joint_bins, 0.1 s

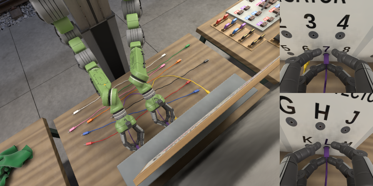R joints 2 -12 63 51 160 50 -110, 716 -241 71, 85 -11 -51, 0 -98 21, 20, tips 18 -18 146, 18 18 146, -18 9 144, -18 -9 144. L joints -31 14 38 51 131 65 -70, 718 -61 72, 83 0 -55, 0 -100 0, 20, tips 18 18 147, 18 -18 147, -18 -8 145, -18 9 145. Torso joints 675. Base. Camera 796 -205 710, -40 19 -90, 59 80 -10

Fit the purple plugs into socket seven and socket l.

128 133 125 125 128 126 129 40 128 128 128 128 128 128 128 128 128 128 128 128 129 133 125 124 129 125 129 41 128 128 128 128 128 128 128 128 128 128 128 128 128 128 128 128
